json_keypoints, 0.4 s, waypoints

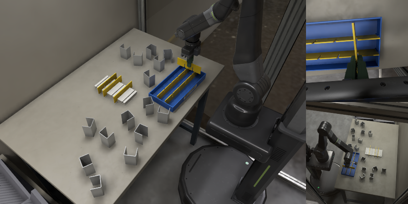R 397 -99 111, -5 0 -100, -5 -100 0, 2. Base. Camera -22 839 960, 38 -54 -75, -82 -57 0
{"arm": {"points": [403.1, -99.6, 230.4, 397.9, -88.1, 110.5, 396.8, -110.1, 110.5]}, "base": [0.0, 0.0, 0.000]}

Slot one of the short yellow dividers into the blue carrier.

{"arm": {"points": [402.6, -100.9, 211.2, 397.2, -90.8, 91.3, 395.9, -110.8, 91.4]}, "base": [-0.1, -0.1, 0.000]}
